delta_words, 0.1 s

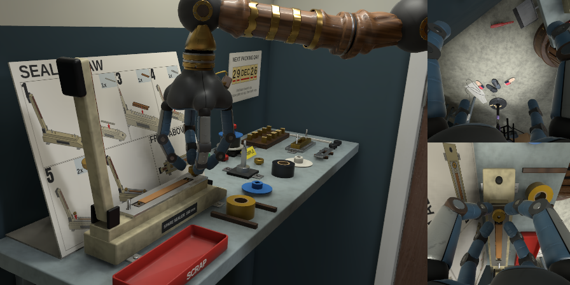R -24 270 841, 0 100 0, 25 0 -97, 36, tips 0 -28 179, 27 0 178, 0 27 178, -27 0 178. L -305 80 395, 0 100 0, 30 0 95, 195, tips 0 110 179, 110 0 179, 0 -110 179, -110 0 179. Base. Camera 365, 1 26 96, 100 -5 0

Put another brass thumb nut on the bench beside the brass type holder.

R down 8 tipaway 0 open 1t500500500i500500500m500500500r500500500 B500500500
